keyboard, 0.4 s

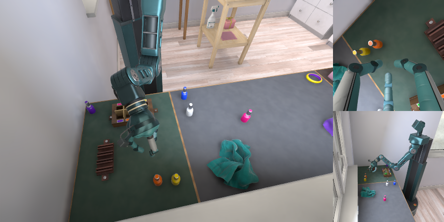R -69 511 215, 7 95 -30, -55 29 78, 32, tips 0 -25 152, 21 12 152, -21 12 152. Base. Camera 622, -1 80 59, 100 1 0

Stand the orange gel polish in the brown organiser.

> d22 f2 s62 k1 q1 j1
